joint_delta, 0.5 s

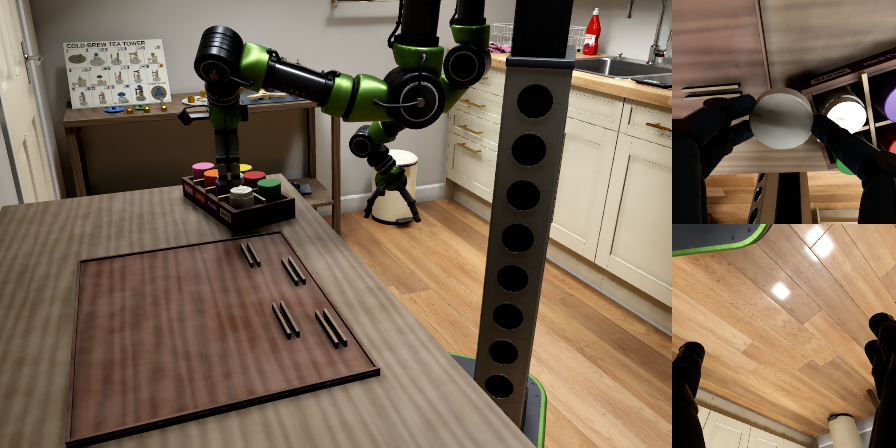R joints 3 -9 66 -9 -97 3, 246 -268 660, -2 -16 -99, 100 -1 -2, 126, tips 0 -75 146, 12 74 147, -12 74 147. L joints 29 -4 114 39 -105 103, 411 336 952, -3 4 -100, 49 -87 -5, 41, tips 0 28 144, 12 -30 146, -12 -30 146. Torso joints 735. Base. Camera -155 1281 1308, 32 -86 -39, -94 -35 0

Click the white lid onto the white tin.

R500499501500500500500i500500500m500500500 L382490465495553495485t500475492i500524493m500525493 B500500500
